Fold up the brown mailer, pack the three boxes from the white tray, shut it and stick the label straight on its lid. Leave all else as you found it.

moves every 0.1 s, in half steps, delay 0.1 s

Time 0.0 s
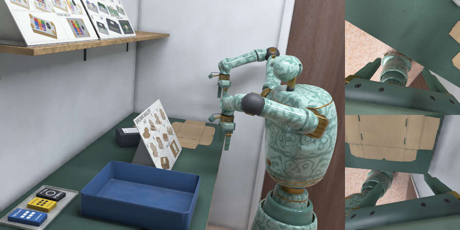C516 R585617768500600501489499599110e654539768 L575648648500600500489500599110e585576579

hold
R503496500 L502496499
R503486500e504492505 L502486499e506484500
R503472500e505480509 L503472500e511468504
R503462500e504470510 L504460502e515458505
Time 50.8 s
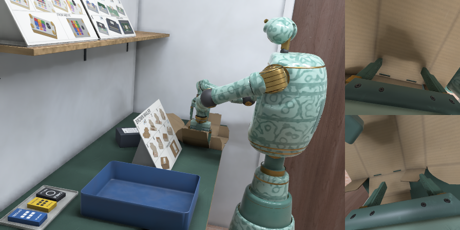C516 R551651754499600500405498530088e624608752 L549667704500600500596500472104e549586637

R493454501500500497504
R539462489
R579488477499500499506
R596500472
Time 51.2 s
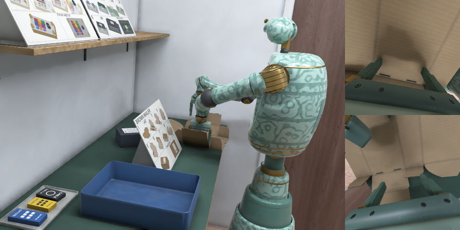C516 R554645752500600501405499530095e622605754 L549667704500600500596500472104e549586637

R598504471e586514529
R595512470e585512520
R595520470499500499503e586510514
R595524470e589506511
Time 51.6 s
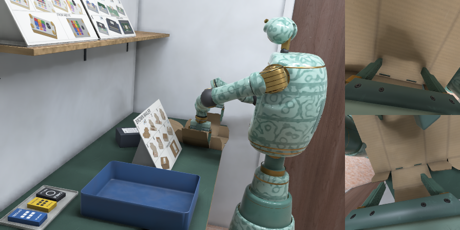C516 R575646746499600500405499530098e641609760 L549667704500600500596500472104e549586637

R589530473e583508502
R553558484e559524476
R516582496e532536455
R500560500e512526465
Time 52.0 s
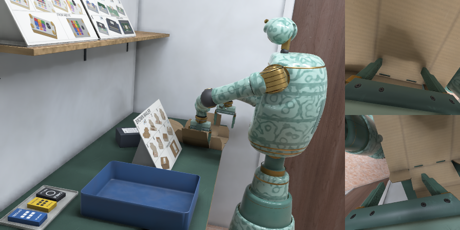C516 R590655741499600500405499530098e659612759 L549667704500600500596500472104e549586637

R499526501
R499508501
hold
hold
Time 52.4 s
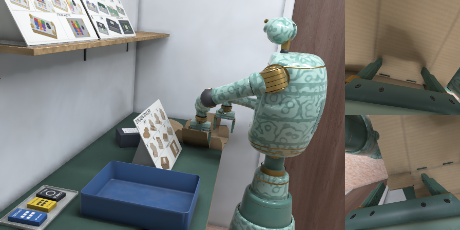C516 R590661741500600500405500530098e661615754 L549667704500600500596500472104e549586637

R505502493500504500500
R508502488500506500490
R492500497
R470498509
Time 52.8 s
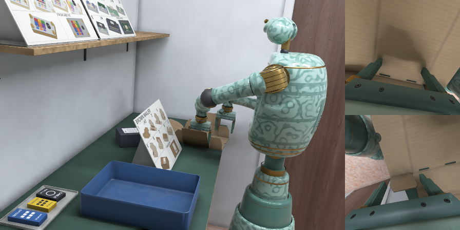C516 R591661739500600500405500532088e662616754 L549667704500600500596500472104e549586637

R463482512
R463466512
R507510499 L499500501500500500500
R520526492500500500500
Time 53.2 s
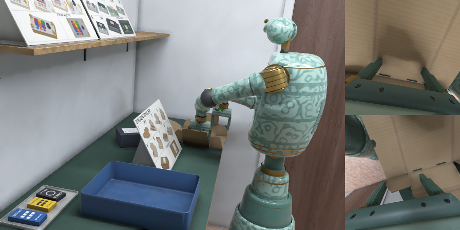C516 R585657742500600500405500533089e655614755 L548667704500600500596500472104e549586637

hold
hold
R500500500
R504500499500498500512 L501502499
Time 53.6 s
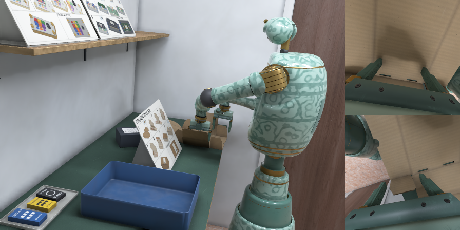C516 R587661741500600500405500532088e658615754 L548667704500600500596500472105e549586637

R514500495500494500500 L501508499
R519500485503490503500 L501512499
R506498462506492516500
R490498444509498527494
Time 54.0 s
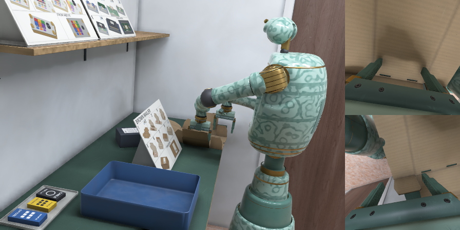C516 R590660738497600501404497528100e660615754 L548667704500600501596500472104e549586637

R489504453506500527500e536522462
R497510470506500524494
R500514479506500522500
R497520481506500524492
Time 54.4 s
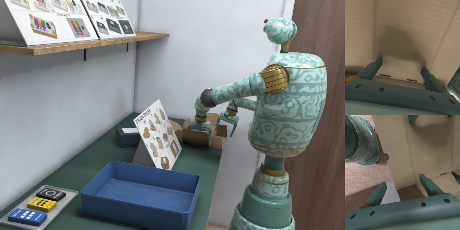C516 R589662729478597507406477526088e668619747 L548667704500600500596500472104e549586637

R495536488507502529500
R494546497509500530500
R486530505506500522500
R480506508
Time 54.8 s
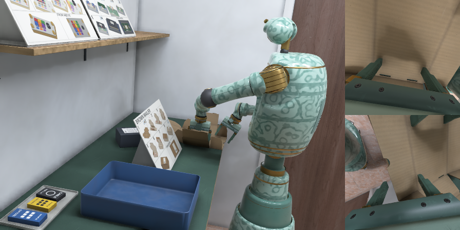C516 R588670727459590512413457524080e677618745 L548667704500600500596500472104e549586637

R483484505500500503500
R491472502
R493464504
R486460505499500496500
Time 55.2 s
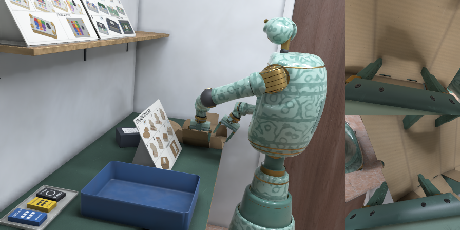C516 R585666727457589512414455524081e676618745 L548667704500600500596500472104e549586637

R474458507499500493500
R466460510499500493500
R458462511496500493500
R458472511496500490460
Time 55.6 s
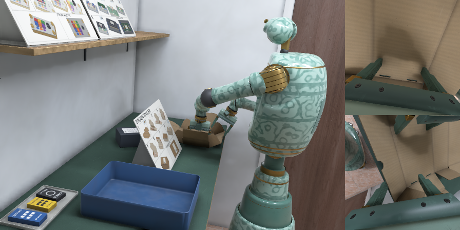C516 R580657729462592511412460524081e669620746 L548667705500600501596500473104e549586637

R480496505494502481460
R504516499491502470460
R513520496490500466466
R510514496490500466462e454504491
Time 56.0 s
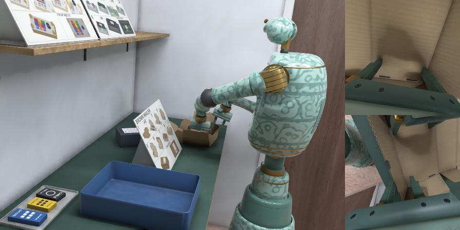C516 R578657730479598506406478526024e658621745 L548667705500600501596500473105e549586637

R501506499491500470500e451500493
R497506500493502474500
R499506501494502484500
R500508500496502493500
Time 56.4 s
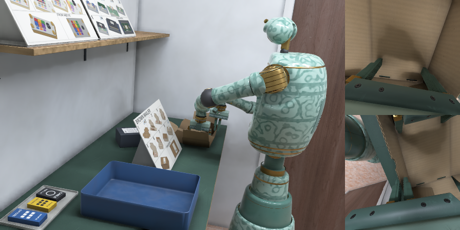C516 R578657729498600501404497526008e648621744 L548667705500600501596500472105e549586637

hold
hold
R493504501499494496500
R484500504499488496500
R481500503
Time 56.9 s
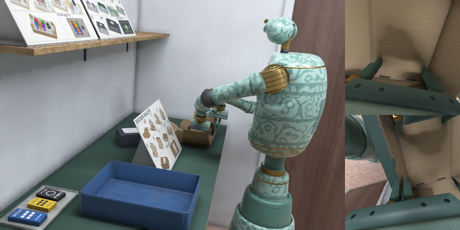C516 R577657730499600501403498524007e646620745 L548667705500600501596500472105e549586637

R484500504 L503508497
R491502502 L501484499
R497502500 L497452497500500500490
R505502493499502499500 L479414492
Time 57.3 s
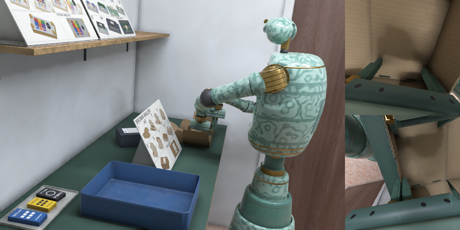C516 R574657730499600500402499521003e642620745 L548666704500600500596500472105e549586637

R509502486499506499500 L460400485499498499485
R511502482499508499500 L434414481
R511504482499508499500e506506489 L415440480499498499497
R506508489e505508487 L396466478
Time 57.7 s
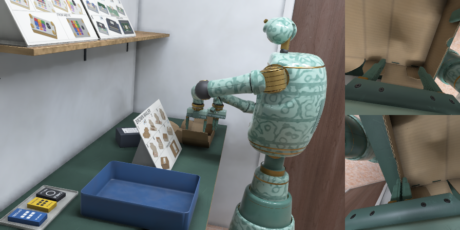C516 R575657728499600500403499524003e643620745 L540647702500600501596500473088e541575632

R504512496 L393492478
R501514499 L431540487499500501500
R501514499 L478580496
L499562501
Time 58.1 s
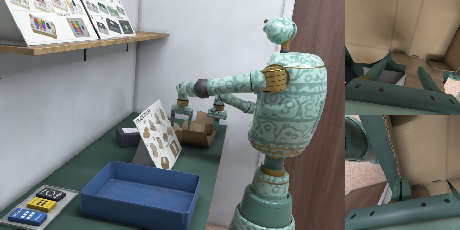C516 R576657727499600500404499526003e644621743 L520646698501600500596499474085e540575631

L500526500
hold
hold
hold
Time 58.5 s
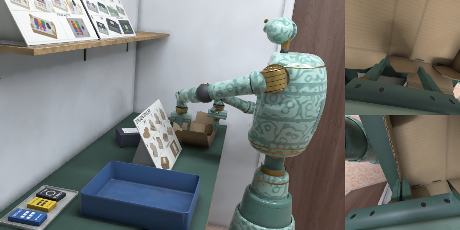C516 R576657727499600500404499526003e644621743 L520655697500600500596500474085e543580633

L513504499
L526506498
L533492494e487488482
L541476492
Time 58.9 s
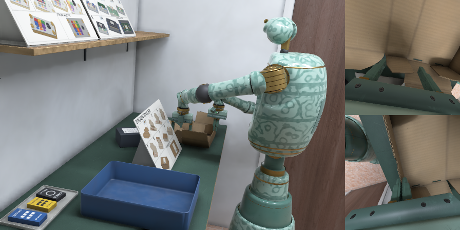C516 R576657727499600500404499526003e644621743 L522655697499600500596500474086e542580631

L549476491
L556484490
L560494489
L559504487497500494485
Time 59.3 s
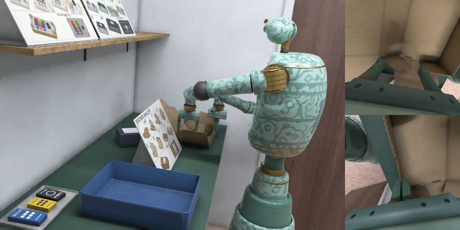C516 R576657727499600500404499526003e644621743 L531650695498600501597502474087e538576626

L554512488
L544520489
L530518491
L517516495
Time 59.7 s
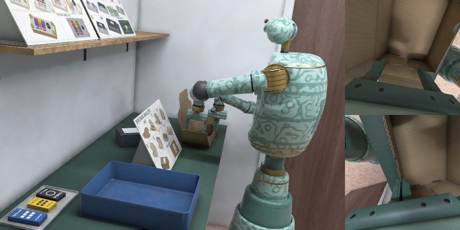C516 R576657727499600500404499526003e644621743 L542650693498600500597502474084e538575624

L513516496
hold
hold
hold
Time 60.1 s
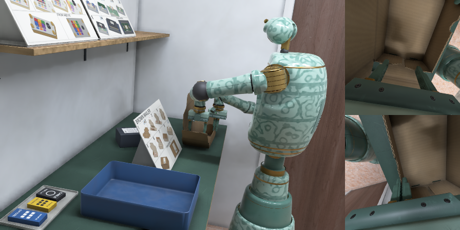C516 R576657727499600500403499526003e644621743 L544650693500600500597500474072e538576624

hold
R503510500500500497519
R503502503499500499526
R498466510498512504500e495478537
R497436514498528510500e496466555
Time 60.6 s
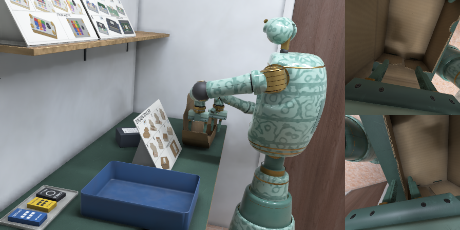C516 R576656727499600500404499527029e644621743 L544650693500600500597500474072e538576624

R492450524495552521500e520486528
R484478533492574529503e544512492
R483492540493584534500e551522475
R484494542491586535500e551524470
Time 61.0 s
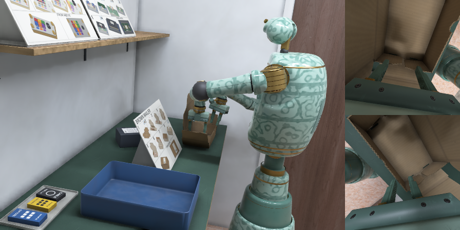C516 R573648733481598501427485566032e648618749 L544650693500600499597500474072e538576624

R483502537484584536500e550524463
R479510533479580536500
R476514533474578540500
R474522531473574538500
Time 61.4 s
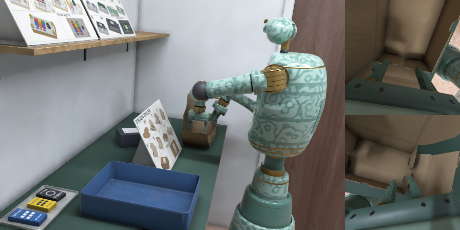C516 R569649741458590508485485598032e658623741 L544650693500600499597500474072e538576624

R465542530479556530500
R455560525486538521497
R460556518494518511500
R470540509498506504481
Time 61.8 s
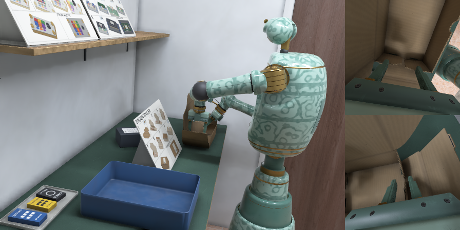C516 R561659747445583514525500597029e662627732 L544650693500600499597500474072e538576624

R484520501
R494506497501500501488
hold
hold
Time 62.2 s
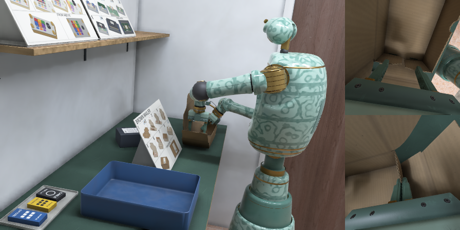C516 R558663747445582515526500597003e659627730 L544650693500600500597500474072e538576624

hold
R500506500 L518474481504490502488
R500510500 L529436463508474506485
L516424450515450511500
L503440443521428514500
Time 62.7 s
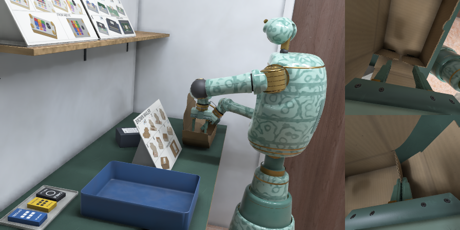C516 R558663747444582515526500597003e659627730 L547643689498600503598503483057e534571619

L493454442526420514500
L486466443532418511497
L474484445538420506500
L466500447544426503500
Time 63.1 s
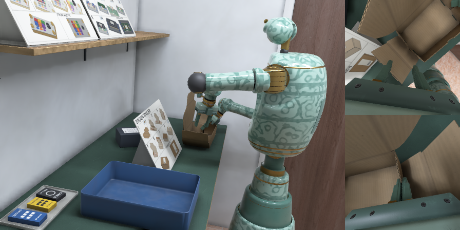C516 R558663747444582515526500597003e659627730 L546633676482597517591510541054e530563602

L460504447548428502500
L460504447548426502497
L459506446548426502500
L458512451545432502500
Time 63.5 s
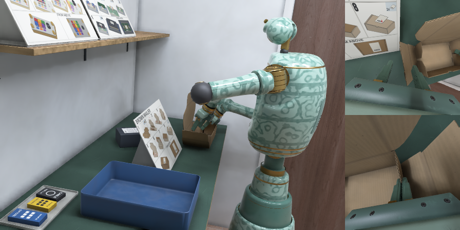C516 R558663747444582515526500597003e659627731 L538633664465587535553488584051e534570578

L464552479534458499500e532544458
L473588511524484497510e522546491
L491572541526498496500e515546511
L511534563534502493511e512542516
